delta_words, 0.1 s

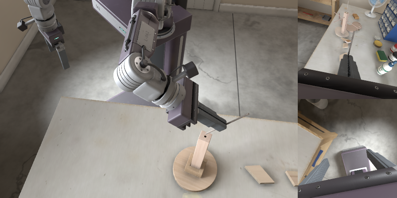R -349 756 790, 0 100 0, -60 0 80, 110. L 175 584 371, 79 60 -11, -14 0 -99, 2. Camera 861, 0 79 61, 100 0 0

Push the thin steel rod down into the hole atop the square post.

R right 0 tipaway 0 L down 5 near 1 tipaway 0 close 2
